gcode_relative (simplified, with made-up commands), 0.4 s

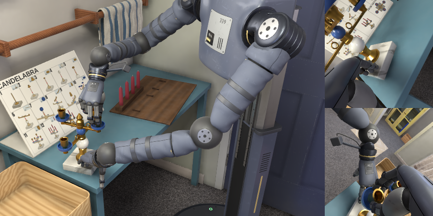R 496 -135 222, 0 0 -100, 58 82 -1, 20, tips 15 29 124, 24 64 125, 6 64 125, -10 41 57, -22 41 52. L 533 -66 36, 11 -14 -98, -10 98 -16, 96, tips 15 12 123, 21 -106 124, 4 -106 125, -13 -107 122, -28 -104 102. Base. Camera 735 935 882, -36 -79 -49, -91 40 3

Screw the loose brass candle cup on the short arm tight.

T1 G91 G1 X0.4 Y-0.9 Z0.1 A0.3 B-0.1 C-46.9 S4.7
T1 M100 (ring) -0.9 0.7 -0.4
T1 M100 (little) -0.3 0.9 -1.0
T2 G91 G1 X0.0 Y0.0 Z0.0 A0.0 B0.0 C0.0 S95.9
